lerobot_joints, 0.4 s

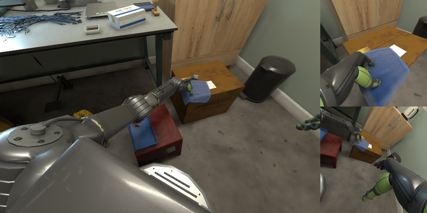R joints 100 84 -74 139 -89 75 -147, 344 -251 686, 0 1 -100, 91 41 0, 96, tips 15 -12 123, 21 106 124, 4 106 125, -13 107 122, -28 104 102. L joints 50 6 -32 32 29 -29 48, 717 123 356, 23 -51 -83, -91 -42 0, 27, tips 15 -17 125, 15 -76 126, 6 -43 75, -10 -40 66, -22 -39 60. Torso joints 22. Camera 86 33 982, 53 28 -80, 46 -89 0
{"right_j1.pos": 100.0, "right_j2.pos": 84.5, "right_j3.pos": -74.0, "right_j4.pos": 138.7, "right_j5.pos": -88.9, "right_j6.pos": 74.6, "right_j7.pos": -147.1, "right_grip.pos": 100, "right_thumb_x.pos": 14.9, "right_thumb_y.pos": -12.0, "right_thumb_z.pos": 123.1, "right_index_x.pos": 21.1, "right_index_y.pos": 105.6, "right_index_z.pos": 124.2, "right_middle_x.pos": 3.9, "right_middle_y.pos": 106.3, "right_middle_z.pos": 125.3, "right_ring_x.pos": -12.5, "right_ring_y.pos": 106.7, "right_ring_z.pos": 121.6, "right_little_x.pos": -28.2, "right_little_y.pos": 104.4, "right_little_z.pos": 102.2, "left_j1.pos": 50.0, "left_j2.pos": 5.6, "left_j3.pos": -32.2, "left_j4.pos": 32.2, "left_j5.pos": 28.6, "left_j6.pos": -29.1, "left_j7.pos": 47.9, "left_grip.pos": 29, "left_thumb_x.pos": 15.2, "left_thumb_y.pos": -17.1, "left_thumb_z.pos": 124.6, "left_index_x.pos": 15.3, "left_index_y.pos": -75.9, "left_index_z.pos": 125.7, "left_middle_x.pos": 6.3, "left_middle_y.pos": -43.3, "left_middle_z.pos": 74.7, "left_ring_x.pos": -9.9, "left_ring_y.pos": -40.1, "left_ring_z.pos": 65.8, "left_little_x.pos": -21.6, "left_little_y.pos": -39.0, "left_little_z.pos": 60.1, "t1.pos": 21.8}

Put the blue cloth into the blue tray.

{"right_j1.pos": 100.0, "right_j2.pos": 84.4, "right_j3.pos": -74.0, "right_j4.pos": 138.6, "right_j5.pos": -88.9, "right_j6.pos": 74.6, "right_j7.pos": -147.0, "right_grip.pos": 100, "right_thumb_x.pos": 14.9, "right_thumb_y.pos": -12.0, "right_thumb_z.pos": 123.1, "right_index_x.pos": 21.1, "right_index_y.pos": 105.6, "right_index_z.pos": 124.3, "right_middle_x.pos": 3.9, "right_middle_y.pos": 106.3, "right_middle_z.pos": 125.3, "right_ring_x.pos": -12.6, "right_ring_y.pos": 106.7, "right_ring_z.pos": 121.6, "right_little_x.pos": -28.2, "right_little_y.pos": 104.3, "right_little_z.pos": 102.2, "left_j1.pos": 50.7, "left_j2.pos": 5.0, "left_j3.pos": -32.0, "left_j4.pos": 29.7, "left_j5.pos": 30.3, "left_j6.pos": -27.9, "left_j7.pos": 46.1, "left_grip.pos": 29, "left_thumb_x.pos": 15.0, "left_thumb_y.pos": -17.1, "left_thumb_z.pos": 124.8, "left_index_x.pos": 15.2, "left_index_y.pos": -76.1, "left_index_z.pos": 125.7, "left_middle_x.pos": 6.3, "left_middle_y.pos": -43.3, "left_middle_z.pos": 74.8, "left_ring_x.pos": -9.8, "left_ring_y.pos": -40.2, "left_ring_z.pos": 66.4, "left_little_x.pos": -21.0, "left_little_y.pos": -39.3, "left_little_z.pos": 59.6, "t1.pos": 21.7}
